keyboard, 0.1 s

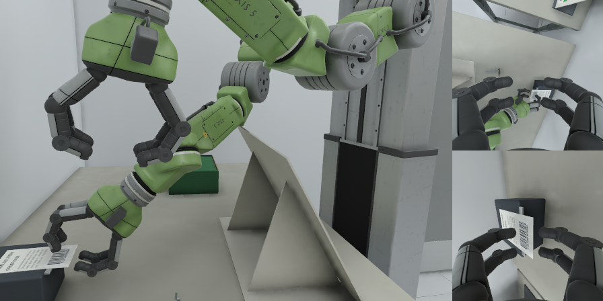R -266 288 513, -72 67 -17, 65 74 15, 33, tips 18 -24 131, 18 25 130, -18 25 131, -18 -25 130. L -122 83 353, -22 98 -1, -91 -21 -35, 44, tips 18 30 130, 18 -30 130, -18 -29 130, -18 30 131. Base. Camera 364, 0 20 98, 100 -1 0

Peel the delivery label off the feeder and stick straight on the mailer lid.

R> a2 x6 thumb 0 1 0 index 0 -1 0 middle 0 -1 0 ring 0 1 0
